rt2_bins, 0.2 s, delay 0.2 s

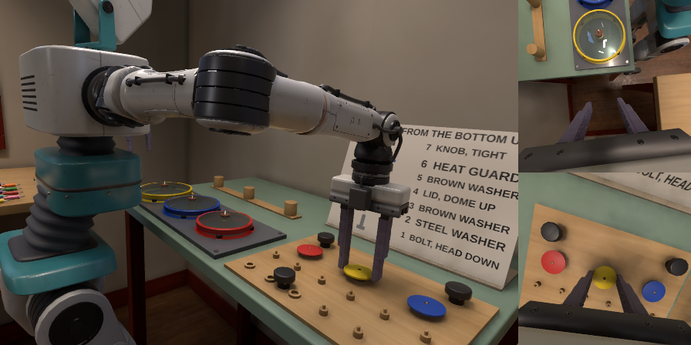R 345 -570 24, 0 0 -100, 9 -100 0, 55. L 330 377 134, 0 -17 -99, -100 1 0, 60. Base. Camera -190 -850 308, 67 71 -19, 73 -68 4

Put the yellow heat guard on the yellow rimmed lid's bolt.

0 128 140 157 128 128 128 157 128 128 128 128 128 128 136 128 128 128
